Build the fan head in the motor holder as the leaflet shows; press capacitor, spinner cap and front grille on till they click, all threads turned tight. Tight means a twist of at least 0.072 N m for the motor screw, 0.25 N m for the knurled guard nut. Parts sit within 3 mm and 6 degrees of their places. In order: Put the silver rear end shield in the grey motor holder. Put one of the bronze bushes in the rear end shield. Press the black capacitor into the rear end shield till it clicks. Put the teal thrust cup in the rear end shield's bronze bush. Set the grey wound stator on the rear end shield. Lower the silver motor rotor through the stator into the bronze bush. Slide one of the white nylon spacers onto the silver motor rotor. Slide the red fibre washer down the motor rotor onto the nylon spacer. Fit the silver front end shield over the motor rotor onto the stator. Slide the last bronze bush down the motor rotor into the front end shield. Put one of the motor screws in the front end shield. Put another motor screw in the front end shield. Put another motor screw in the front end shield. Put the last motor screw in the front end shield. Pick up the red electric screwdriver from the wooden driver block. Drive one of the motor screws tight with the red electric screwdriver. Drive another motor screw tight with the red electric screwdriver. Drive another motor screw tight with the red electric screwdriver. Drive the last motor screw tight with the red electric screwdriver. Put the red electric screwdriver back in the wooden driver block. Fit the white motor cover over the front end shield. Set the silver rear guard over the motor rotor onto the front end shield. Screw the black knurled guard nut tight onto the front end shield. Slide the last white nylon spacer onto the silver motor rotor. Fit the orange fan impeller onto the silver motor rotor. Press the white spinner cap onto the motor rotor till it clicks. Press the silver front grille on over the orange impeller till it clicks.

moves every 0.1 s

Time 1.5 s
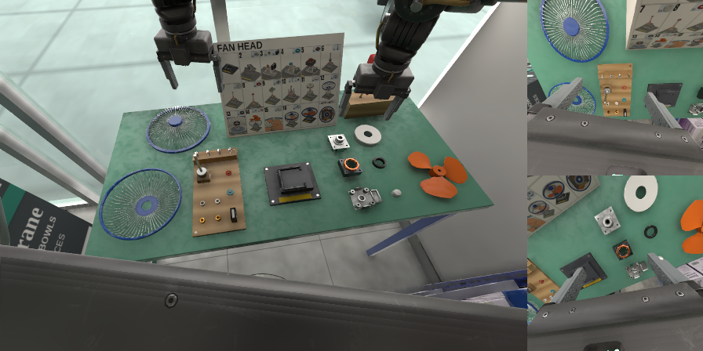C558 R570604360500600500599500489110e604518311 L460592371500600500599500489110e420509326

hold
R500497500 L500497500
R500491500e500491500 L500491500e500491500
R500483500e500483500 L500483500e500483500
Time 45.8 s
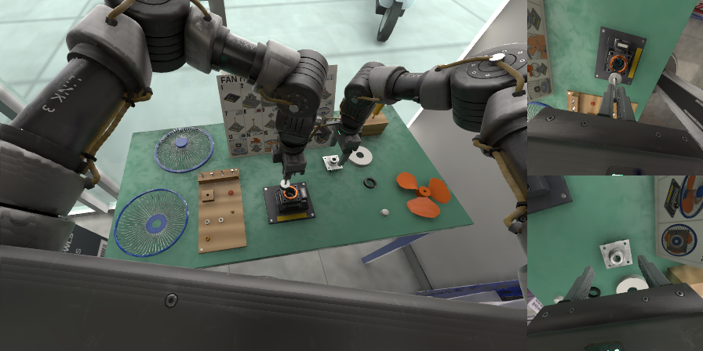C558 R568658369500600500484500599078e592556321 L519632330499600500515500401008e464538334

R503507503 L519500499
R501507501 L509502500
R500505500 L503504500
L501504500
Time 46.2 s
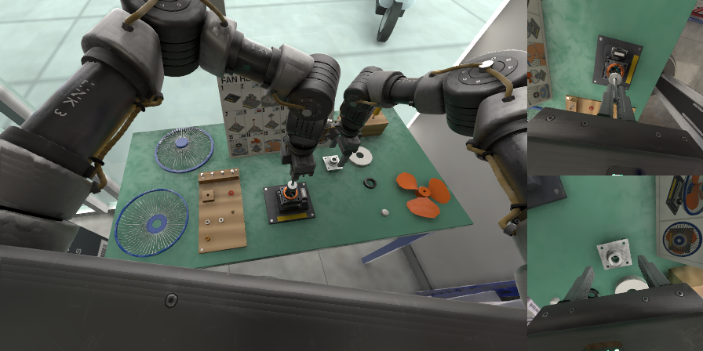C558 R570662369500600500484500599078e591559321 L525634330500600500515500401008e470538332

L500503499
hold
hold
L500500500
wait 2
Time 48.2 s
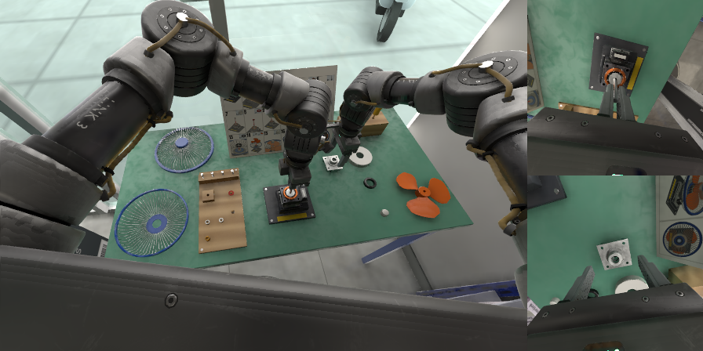C558 R569662370500600500484500599078e591559322 L524646330500600500515500401008e471548333

L500505500
hold
hold
L500500499500500500515
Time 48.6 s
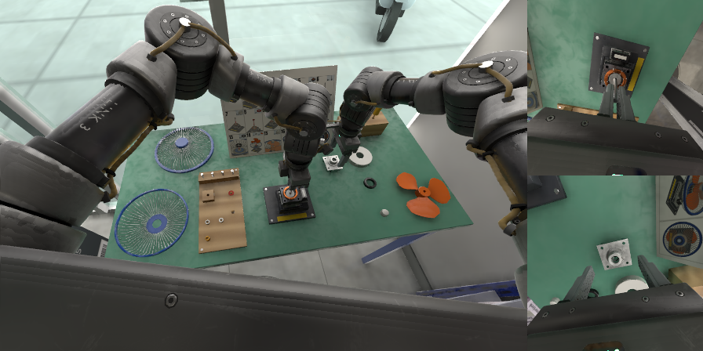C558 R569662370500600500484500599078e591559322 L525648330500600500515500401008e471549333

hold
hold
hold
hold
L500494500
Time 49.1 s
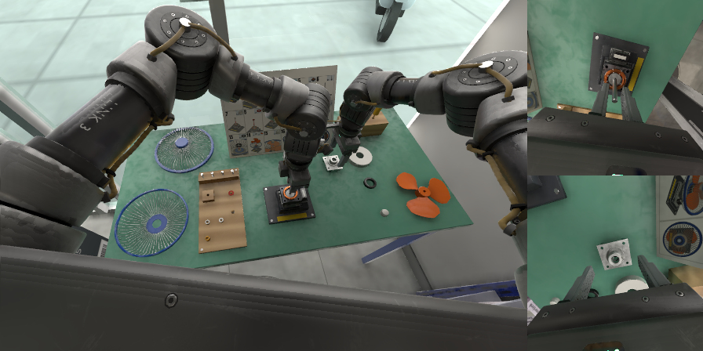C558 R569662370500600500484500599078e591559322 L525648330500600500515500401023e471549333

L500487500
L500477500e497481500
L499473500e495477500
L498478499
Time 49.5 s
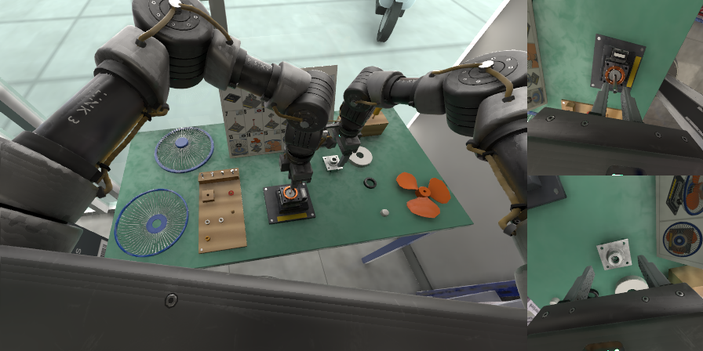C558 R569661370500600500484500599078e591559322 L524640330500600500515500401023e470543333

L496487499500500500507
L489494497
L481498495
L471500491
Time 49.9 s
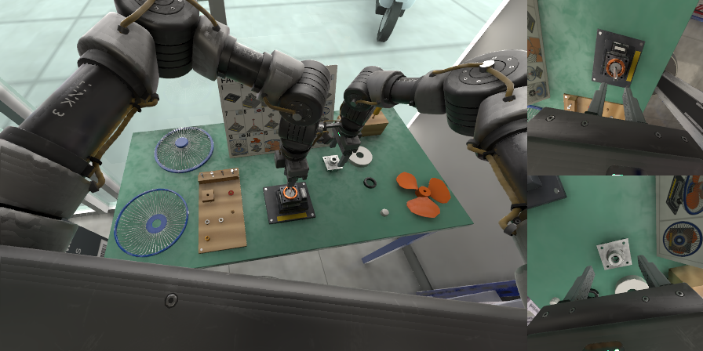C558 R569661370500600500484500599078e591558322 L521636329500600500515500401030e465540334

L464501488
L458505486
L455510486e466503506
L454517486
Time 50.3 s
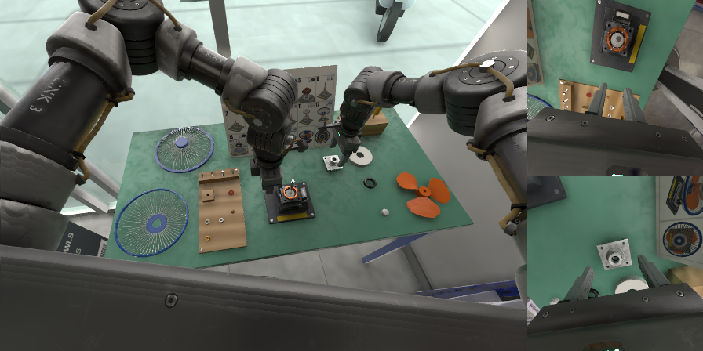C558 R569661370500600500484500599078e591559322 L504638323500600500515500401030e452541337

L454521485
L454525485
L454526486
L456526486
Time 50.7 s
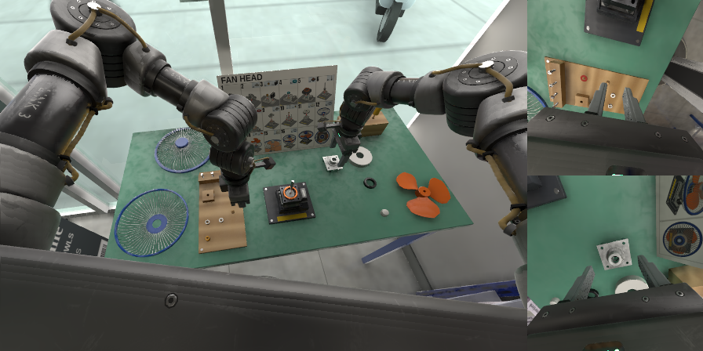C558 R569662370500600500484500599078e591559321 L485648317500600500515500401030e436549338

L459525487
L466526489e472520497
L475526492
L485525495
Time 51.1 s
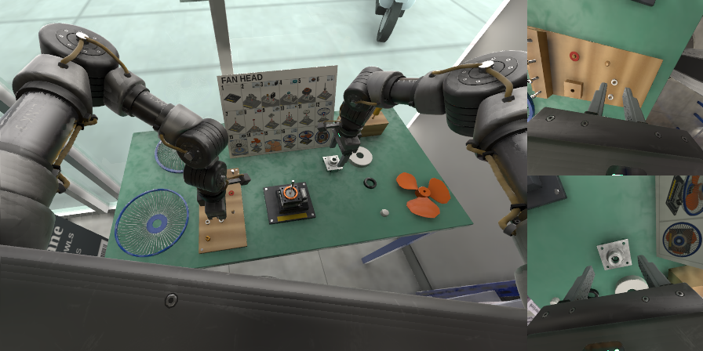C558 R570662370500600500484500599078e592559322 L471659313500600500515500401030e425558337

L492524497
L496519499
L499513499
L500506500
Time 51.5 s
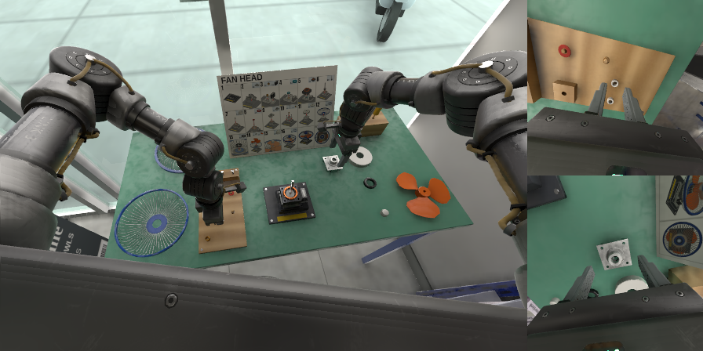C558 R569662370500600500484500599078e591559321 L468667312500600500515500401030e422565336

hold
hold
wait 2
L500503500
L500506501
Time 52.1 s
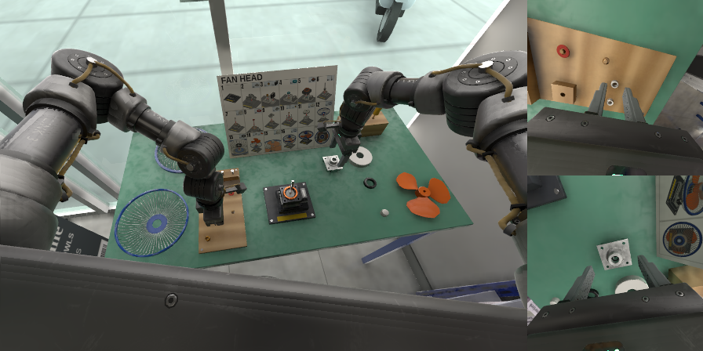C558 R569662370500600500484500599078e591559322 L468668312500600500515500401030e422566336

L500511501
L500513501
L500511500
L500507500
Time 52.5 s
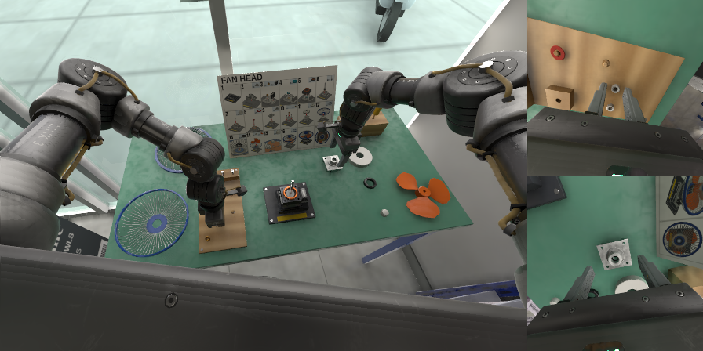C558 R569662370500600500484500599078e591559321 L468673312500600500515500401030e422570335

hold
hold
L500500500
L500500500500499500471
hold
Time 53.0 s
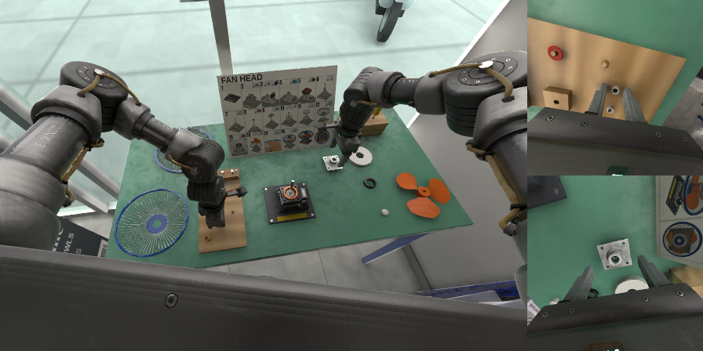C558 R569662370500600500484500599078e591559322 L468674312500600500516500401030e422571335

L500500500500500500500
hold
hold
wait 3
L500494500
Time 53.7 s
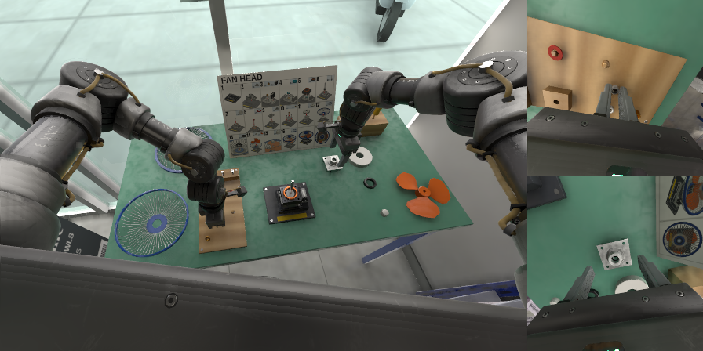C558 R569662370500600500484500599078e591559322 L468674312500600500516500401014e422571335

L500487500
L500479500
L502473500e503475505
L507469502
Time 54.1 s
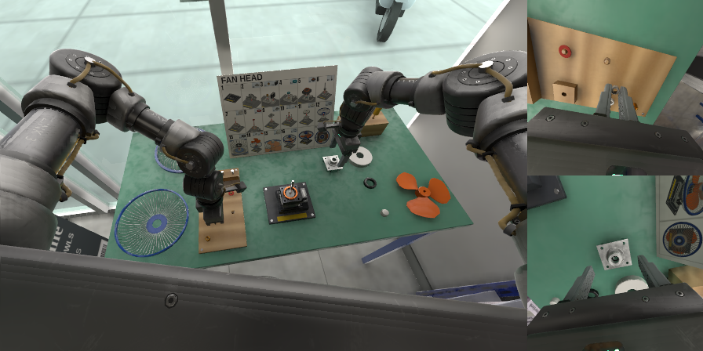C558 R570662370500600500484500599078e591559322 L468666312500600500516500401014e422564336

L514469504
L525468507
L534469510
L542470513
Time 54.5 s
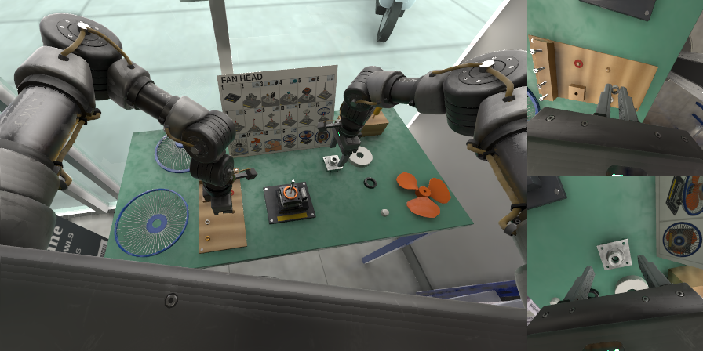C558 R570661370500600500484500599078e592559322 L478652315500600500516500401014e431552338

L547471514
L550471515e540474499
L549472515e540475496
L550473515e540479494
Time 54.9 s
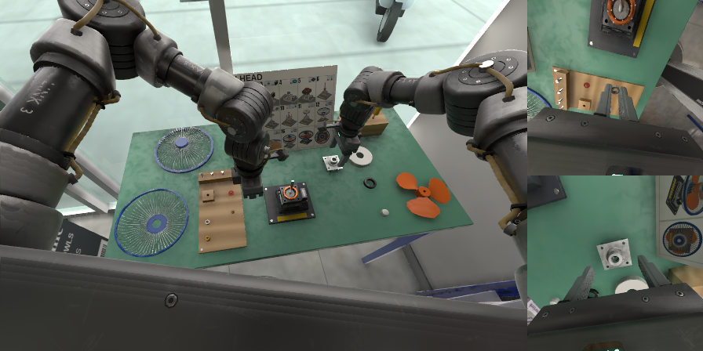C558 R569661370500600500484500599078e591559322 L497641321500600500516500401014e447542337

L550475515e538484493
L548480515e539487491
L543487513
L535493511
